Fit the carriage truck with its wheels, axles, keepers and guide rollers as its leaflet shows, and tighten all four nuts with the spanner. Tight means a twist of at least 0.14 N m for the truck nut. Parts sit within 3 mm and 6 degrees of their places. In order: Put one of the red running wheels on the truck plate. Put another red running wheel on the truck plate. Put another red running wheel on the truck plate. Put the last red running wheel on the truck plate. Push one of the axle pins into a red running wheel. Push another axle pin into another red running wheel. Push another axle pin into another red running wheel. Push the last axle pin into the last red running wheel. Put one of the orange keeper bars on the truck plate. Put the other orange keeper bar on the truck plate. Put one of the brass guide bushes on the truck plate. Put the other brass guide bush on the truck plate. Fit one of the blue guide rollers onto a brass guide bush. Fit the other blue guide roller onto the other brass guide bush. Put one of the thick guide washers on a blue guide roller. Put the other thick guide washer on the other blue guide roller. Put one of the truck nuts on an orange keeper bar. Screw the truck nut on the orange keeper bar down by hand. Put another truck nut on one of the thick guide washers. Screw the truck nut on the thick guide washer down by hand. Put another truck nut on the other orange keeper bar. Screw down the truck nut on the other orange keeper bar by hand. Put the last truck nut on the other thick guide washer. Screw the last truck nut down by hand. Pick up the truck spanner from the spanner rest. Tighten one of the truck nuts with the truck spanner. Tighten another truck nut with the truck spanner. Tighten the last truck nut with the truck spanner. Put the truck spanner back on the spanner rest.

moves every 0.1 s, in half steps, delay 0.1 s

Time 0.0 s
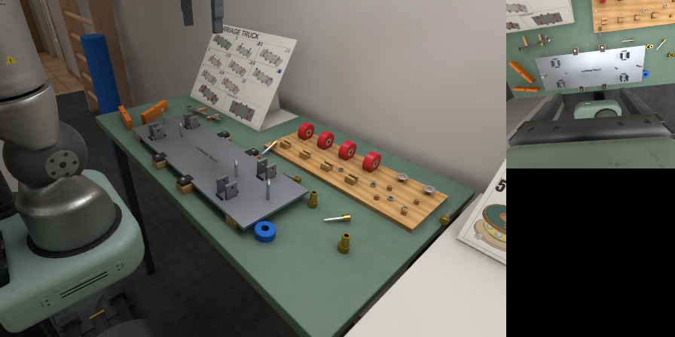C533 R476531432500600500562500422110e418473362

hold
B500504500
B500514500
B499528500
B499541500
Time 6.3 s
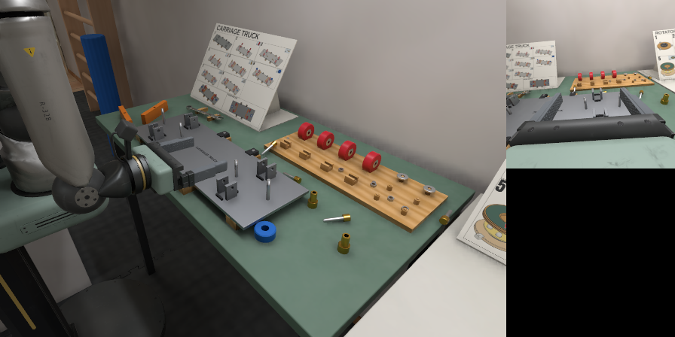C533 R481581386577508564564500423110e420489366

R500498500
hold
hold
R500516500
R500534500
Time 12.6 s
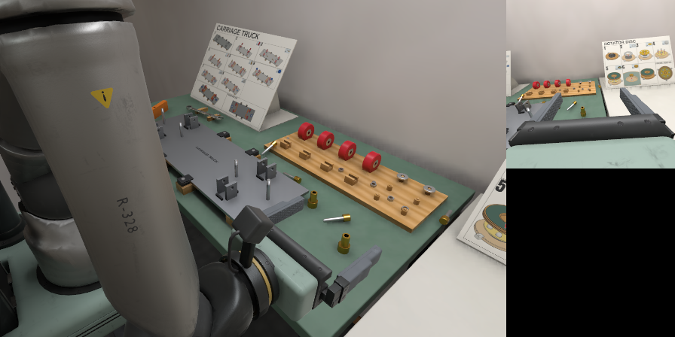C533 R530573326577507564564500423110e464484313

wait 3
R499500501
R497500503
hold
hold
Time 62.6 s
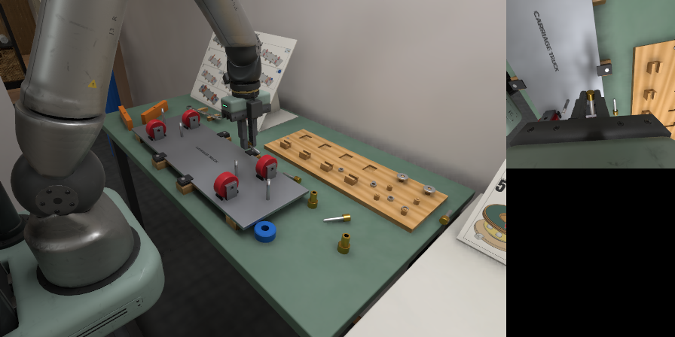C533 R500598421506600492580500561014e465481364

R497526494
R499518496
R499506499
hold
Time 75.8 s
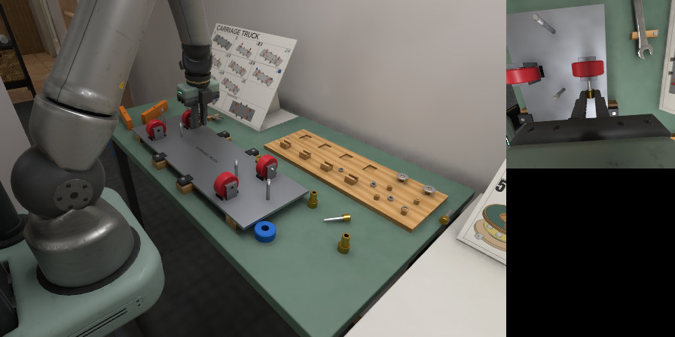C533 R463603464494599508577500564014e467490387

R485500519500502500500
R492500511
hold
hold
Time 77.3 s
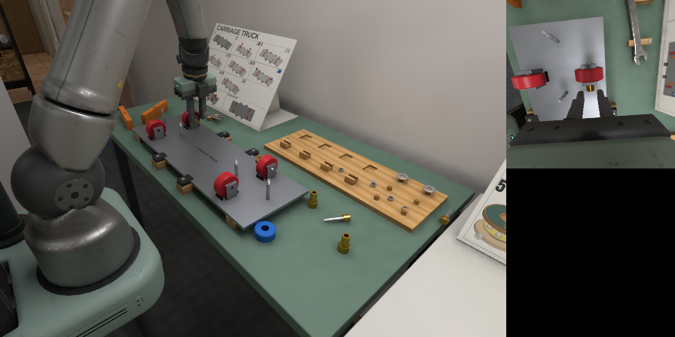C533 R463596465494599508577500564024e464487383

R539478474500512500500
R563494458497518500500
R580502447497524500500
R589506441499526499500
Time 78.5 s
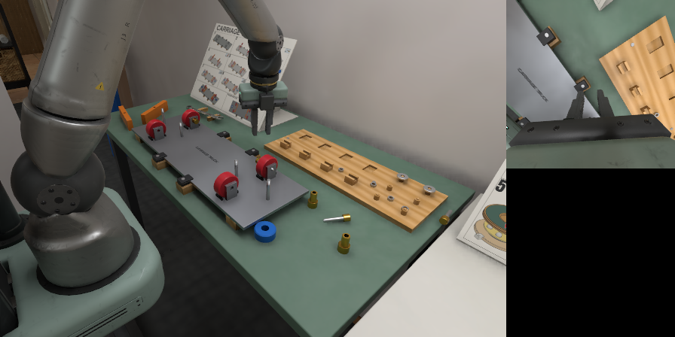C533 R514595431499600507599500515024e473485366

R590506440497526500500
R591506438497528500500
R590508440499528499500
R588506438497526497500
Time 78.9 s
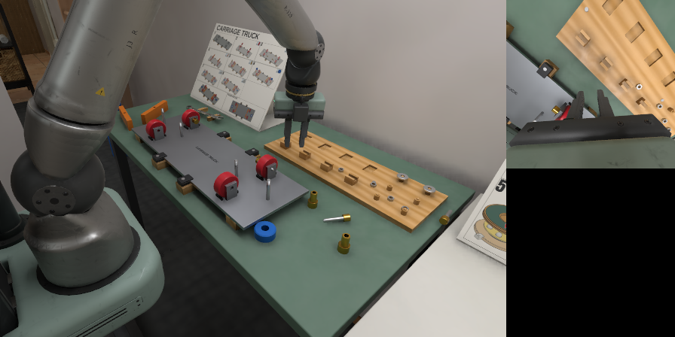C533 R534596417499600505600501494024e480488363

R590506440497526500500
R590506440497528500500
R591508438497528500500e545530483
R590506440499526499500
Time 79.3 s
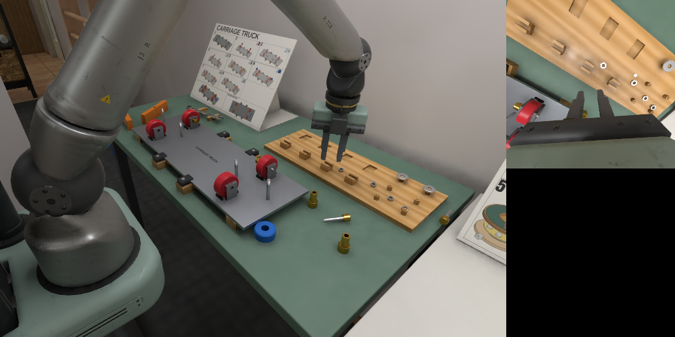C533 R554597404500600503596501473024e490494360

R591508438499528499500
R588506438497528500500
R588506438499526501500
R590506440499526501500
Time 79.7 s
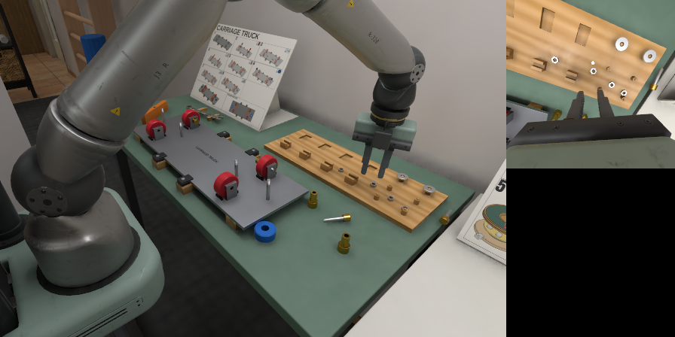C533 R575599390500600502588501453024e500503357

R590508440497528500500
R587508443499526499500
R581508445499524499500
R563516456500520500500
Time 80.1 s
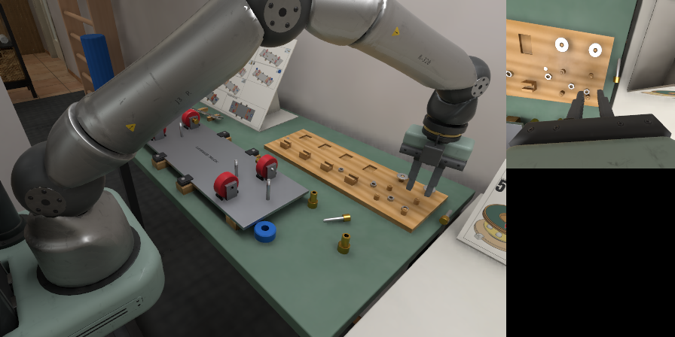C533 R595600377500600501577501436024e512517355

R544524470500514500500
R524528484499508499500
R510530496
R503520500
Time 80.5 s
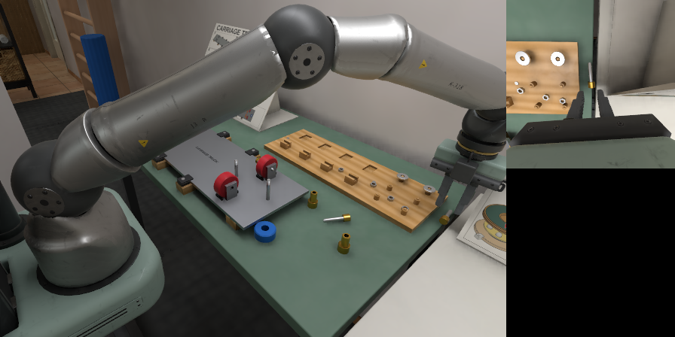C533 R603606371500600500571500429024e517525354

hold
R500500500
hold
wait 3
R500508500
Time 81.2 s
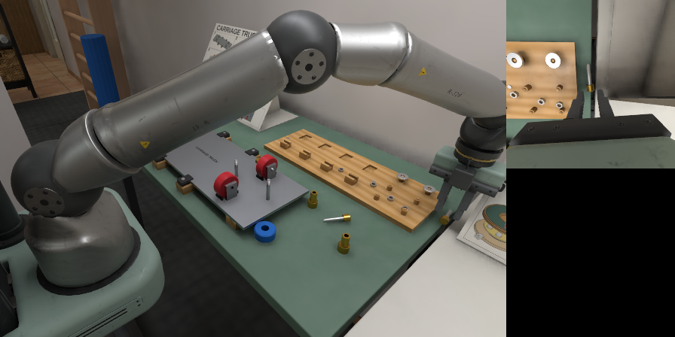C533 R603608371500600500571500430024e517526354

R500516500
R500522500
R500524500500498500500
R500522500
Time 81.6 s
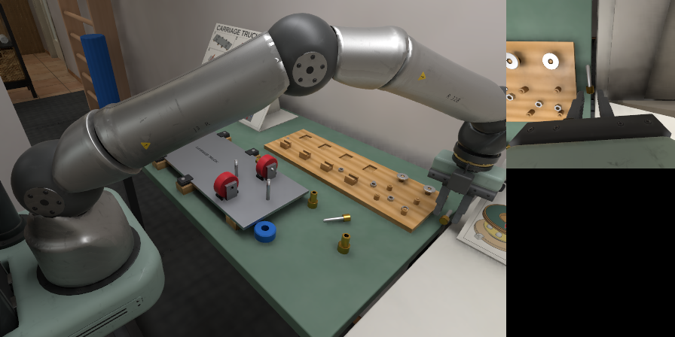C533 R603611371500600500571500430024e518527354

R500518500
R499512501
hold
hold
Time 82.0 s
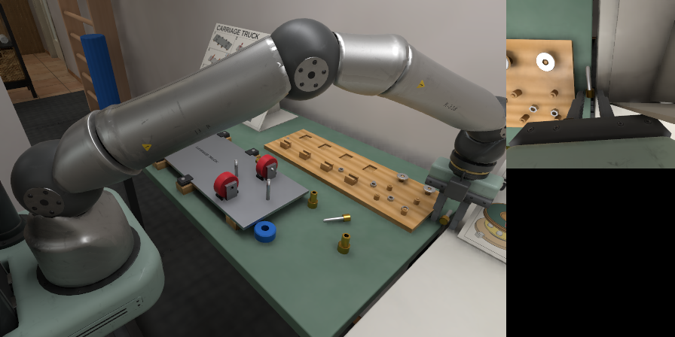C533 R603614371500600500571500430024e518528354

R500500500501500501484
hold
R501500499499500501500
hold
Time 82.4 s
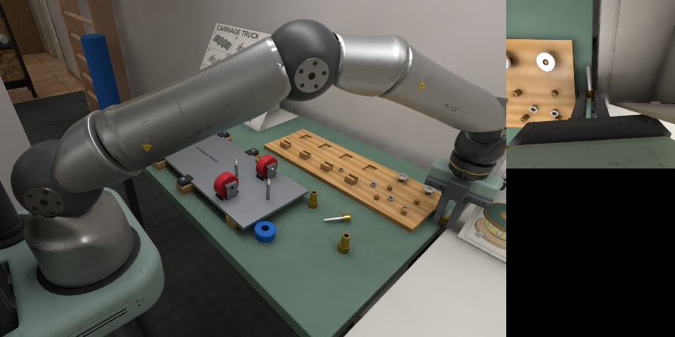C533 R603614371500600501571501430014e519529354

hold
hold
R500484500
R499468501
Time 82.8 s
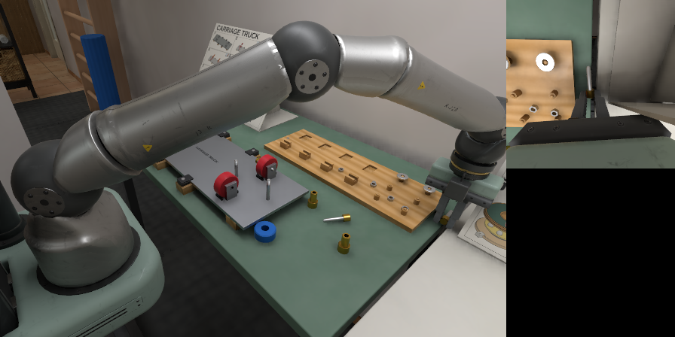C533 R603613371499600500571500430014e518528354

R492454503500502500500
R480450506500506500500
R459458510501516499500
R437472516501526499500
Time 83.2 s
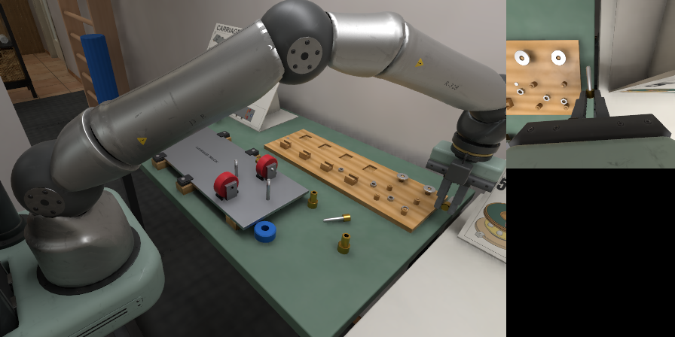C533 R598603372500600500567500426014e513519355

R418480521501532499500
R408482525501534499500
R403482525500536500500
R404484524500536500500
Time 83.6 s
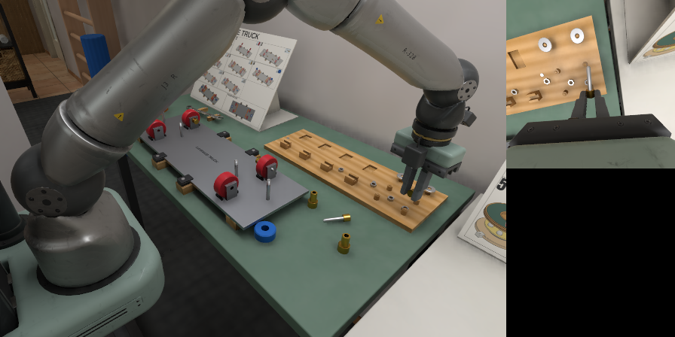C533 R578599377502600501545500411014e498501357

R405484525501536499500
R405482525501536499500
R404482524500536500500
R404484524500536500500
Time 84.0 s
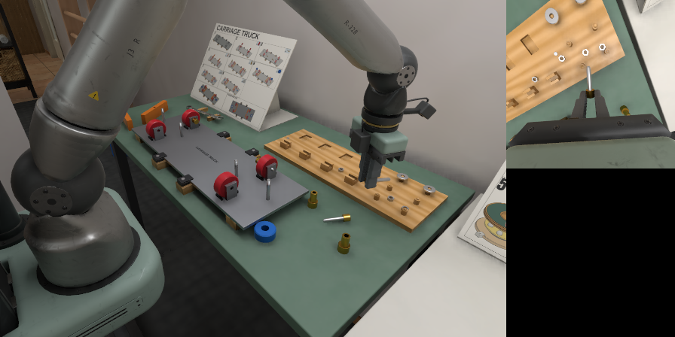C533 R557595383504600501518500402014e482488360

R404484526500536500500
R404484526501536499500
R404484524500538497500
R405486522499538499500
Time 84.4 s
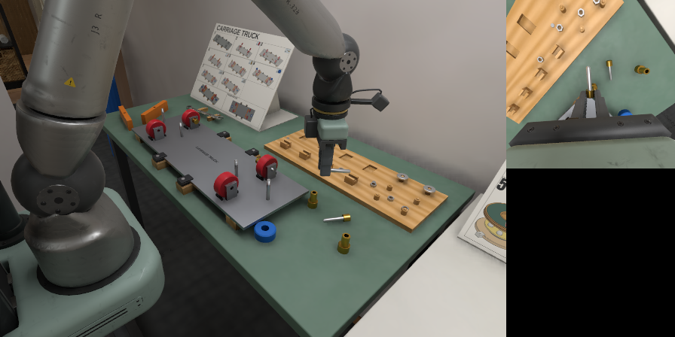C533 R535592388506600500490500401014e464480360

R407490524500536500500
R404492524500536500500
R403492525499536499500
R404494524499536499500
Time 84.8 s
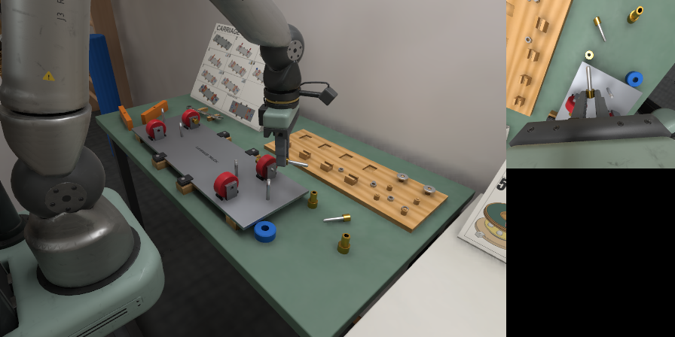C533 R514590393507600497463500407014e450476357

R405496522499536499500
R408498522499536499500
R418500521500536500500
R428500519500536500500
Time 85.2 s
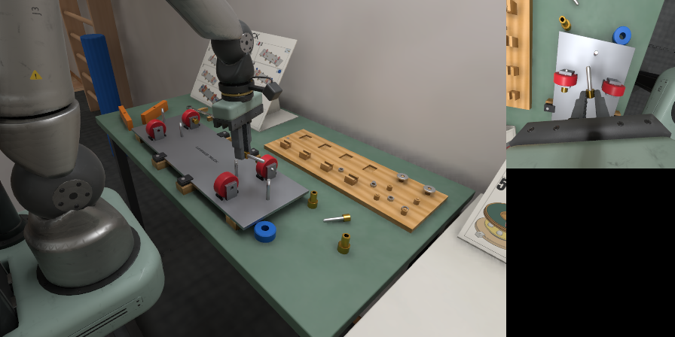C533 R494590398507600495438500421014e440474352

R437500516499528501500
R441502515499518501500
R451510513500512500500
R462522510500510500500
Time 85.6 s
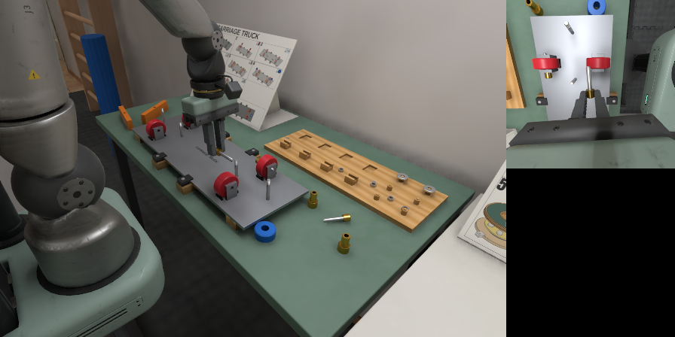C533 R481591401507600493426500432014e436473350

R473536507500510500500
R482548504
R492546503500502500500
R497534500
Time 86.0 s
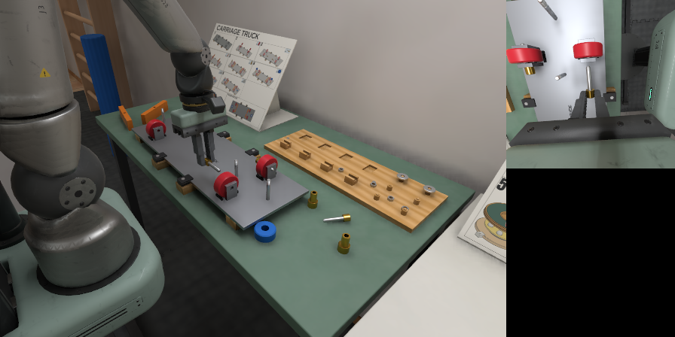C533 R476600402506599492423500436014e440474356

R500518500
hold
R500500500
hold
hold
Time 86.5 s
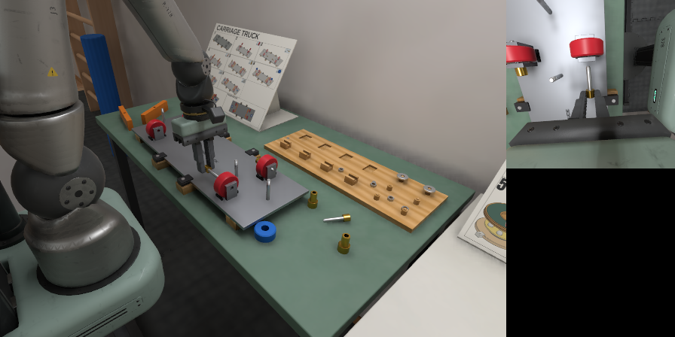C533 R476602402506600492423500436014e442475357

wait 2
R503500497
R506502494
R510502487
R513500484
hold
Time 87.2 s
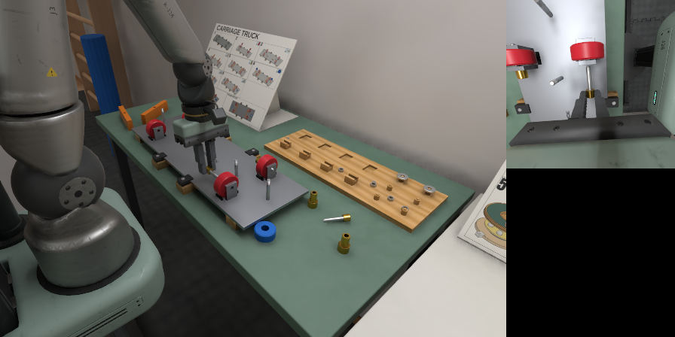C533 R478603400506600492423500436014e442474357

R503500497
hold
hold
R506500491
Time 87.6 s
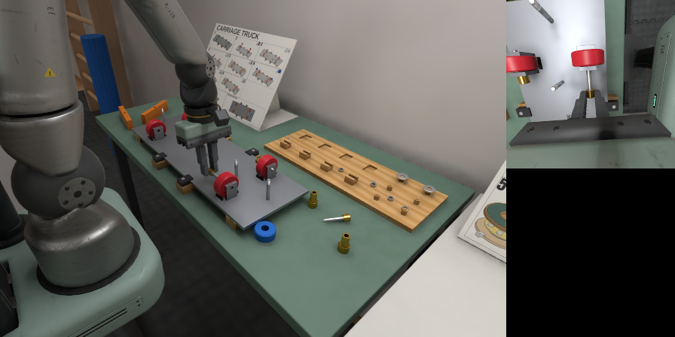C533 R479603399506600492423500436014e442474357

R514500483
R520500477
R520500477
R517500477500498500500
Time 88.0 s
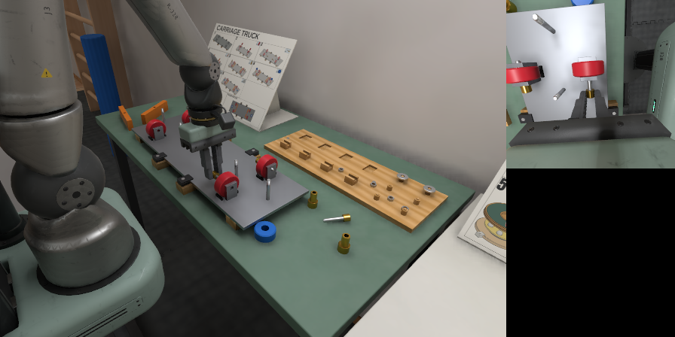C533 R482603395506600492423500436014e442474355

R515498481
R508500489
R503500497
R501500499500500500500
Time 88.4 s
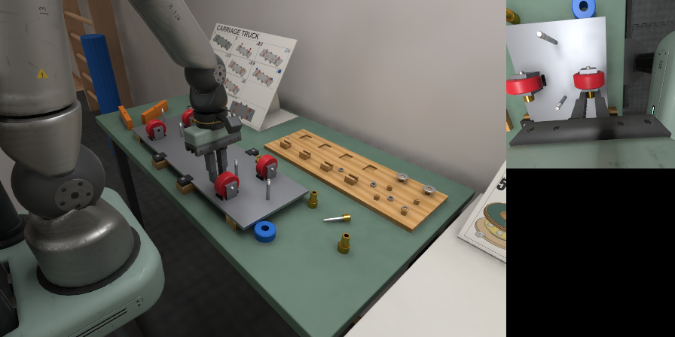C533 R484603393506600493424500435014e442474354

hold
hold
R501500499500500500510
hold
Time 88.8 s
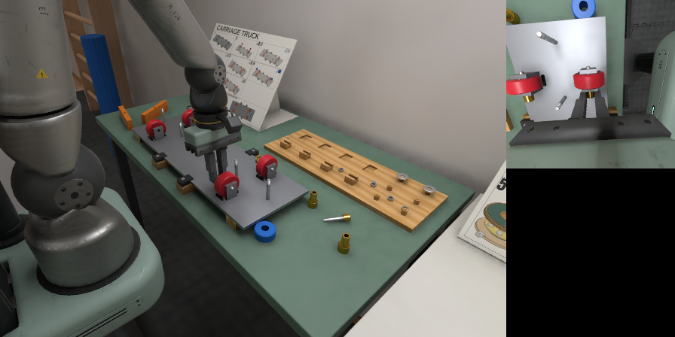C533 R484603392506600493424500435024e442474354

hold
hold
hold
hold
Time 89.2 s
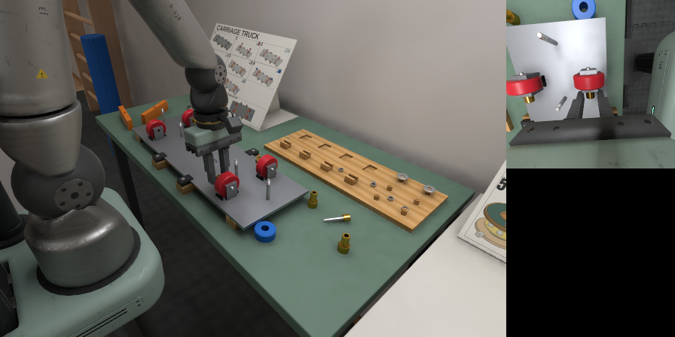C533 R485603392506600493424500435024e442474354

R494490506
R492476511
R494462509
R503454503
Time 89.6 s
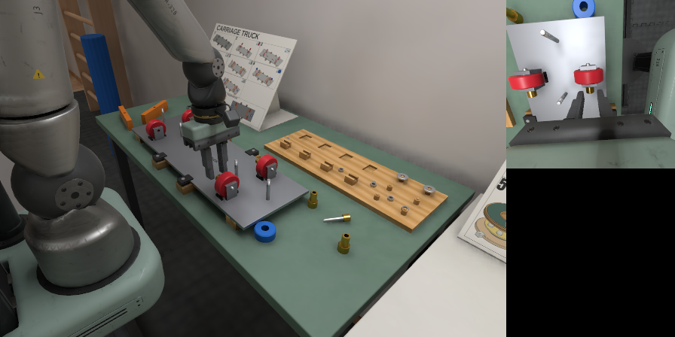C533 R483598394506600493424500435024e438474351

R520460494501492501500
R539474488501484501500
R565488482501476501500
R582498477501468501505
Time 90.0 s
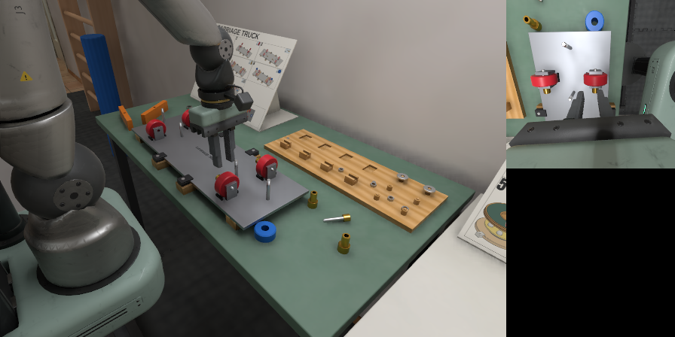C533 R492591392506600495432500427024e438474349

R590502474501464504500
R592504472501464504500
R592506472501464501500
R589508472501464501500
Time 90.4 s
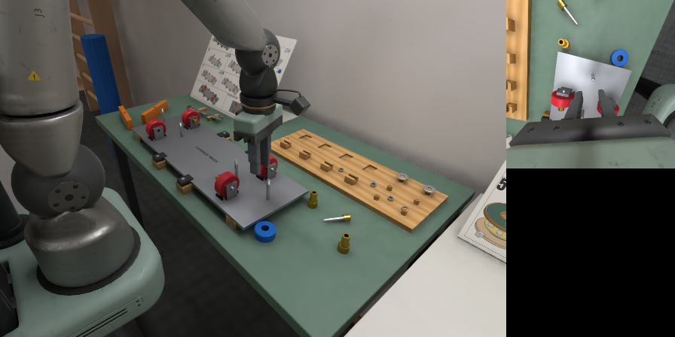C533 R512592386504600498454500411029e449475355

R590512474501464501500
R594516472501464501500
R593518471501464501500
R592520472500464503500e579528502
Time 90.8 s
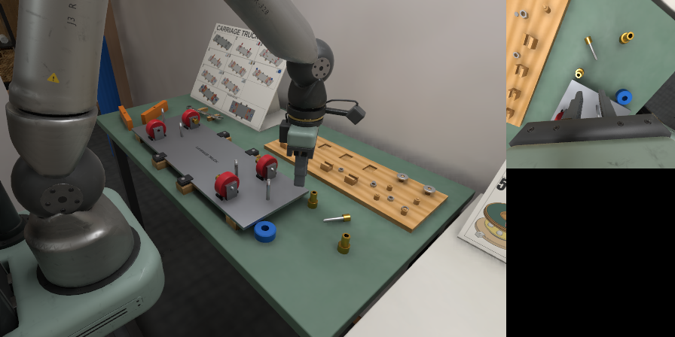C533 R533595379502600500480500402029e464480359

R590522474500464503500
R585526474500466503500
R563530481500474500500
R544534487500482500500
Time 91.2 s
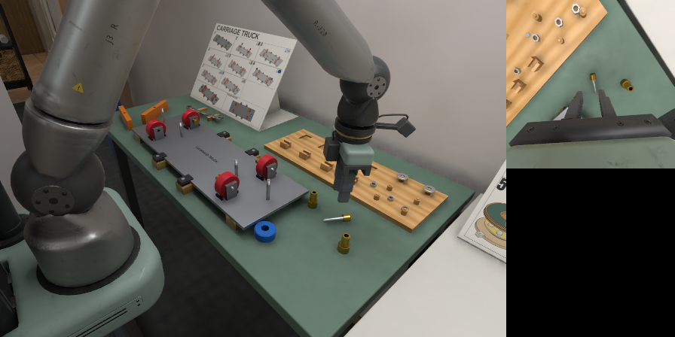C533 R551601374500600500505500400029e481487359

R523532494
R508530497
R501518499
R500506500
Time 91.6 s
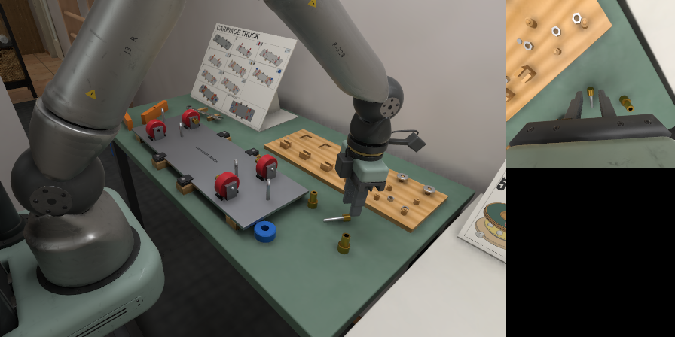C533 R554607373500600500509500400029e486491359

hold
hold
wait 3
R500508500
R500518500
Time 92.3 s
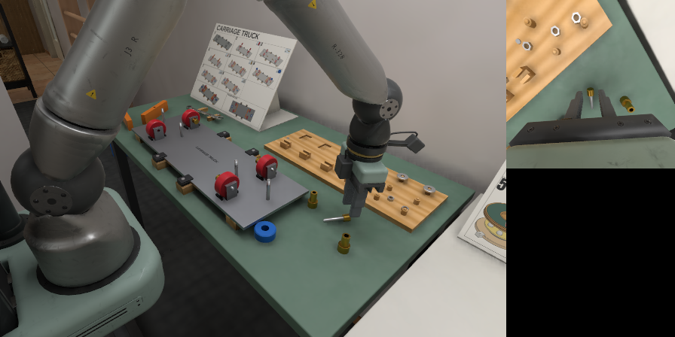C533 R554608373500600500509500400029e486491359

R500522500
R500522500
R500522500
R500520500
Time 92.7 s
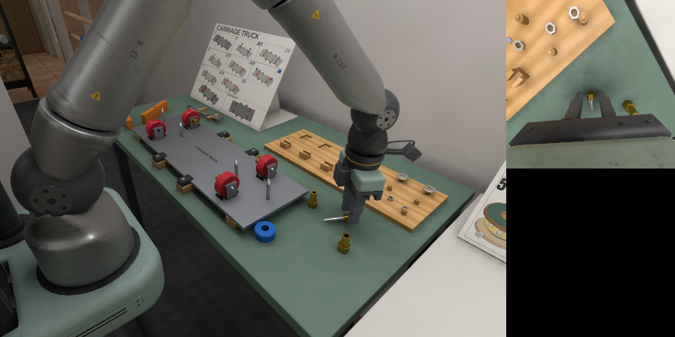C533 R554613373500600500509500400029e489493360

hold
R500502500
R500500500500502500479
hold
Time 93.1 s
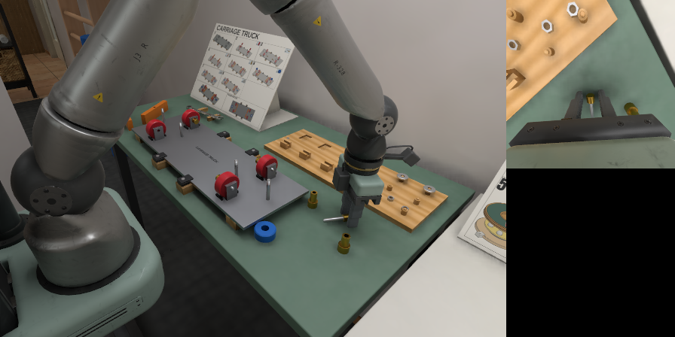C533 R554614373500600500508500400029e490494360

hold
hold
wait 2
R499484501
R496466504
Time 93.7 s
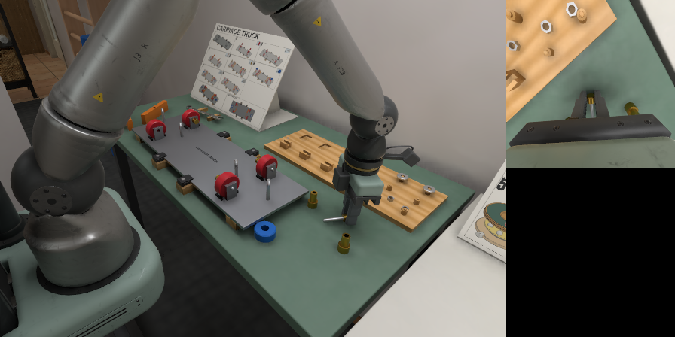C533 R554614373500600500508500400014e489493360

R487452507500502500500
R479446513500504500500
R458446526501510501500
R438452537500516503500
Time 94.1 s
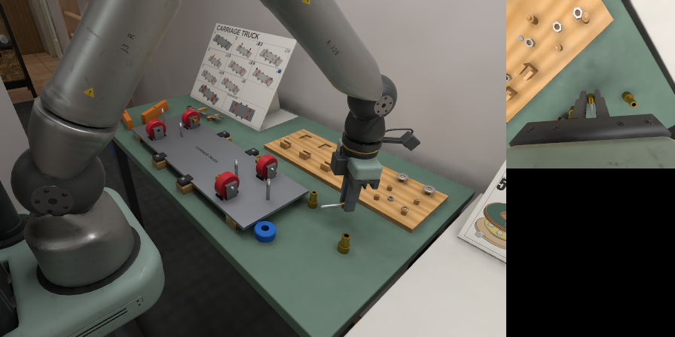C533 R550603376500600500505500400014e480487359

R425456545500520503500
R420462547500522503500
R420466547500522503500
R428472545500520503500
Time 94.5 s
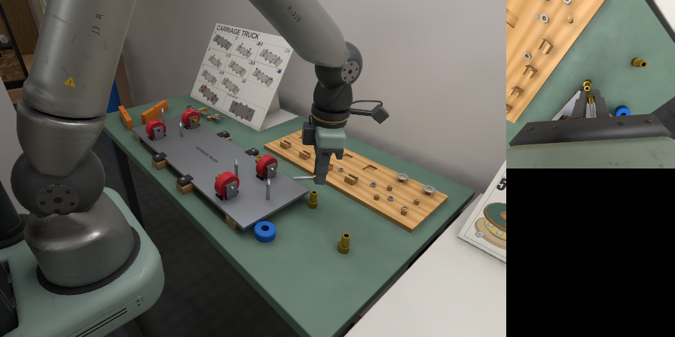C533 R533594386499600500489500401014e465480360

R440480536500512503500
R447490532500508503500
R437496539501514504500
R424498549501522504500
